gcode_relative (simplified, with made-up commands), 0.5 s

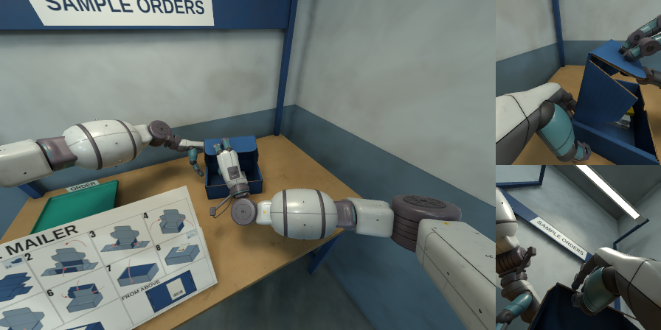R 736 138 206, 91 40 -13, 13 2 99, 8, tips 22 44 152, 32 70 154, 4 74 156. L 796 216 63, -30 -40 -87, -80 60 0, 68, tips 21 -13 153, 30 -102 155, 5 -102 155. Base. Head 3 40. Camera 225 4 567, 77 4 -64, 5 -100 0

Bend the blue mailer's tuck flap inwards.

T1 G91 G1 X2.2 Y0.6 Z-20.3 A-1.1 B4.3 C-0.1 S50.6
T1 M100 (thumb) -0.3 -19.8 1.2
T1 M100 (index) -2.7 21.9 1.1
T1 M100 (middle) 3.0 26.1 -2.8
T2 G91 G1 X0.0 Y0.0 Z0.0 A0.0 B0.0 C0.0 S67.2
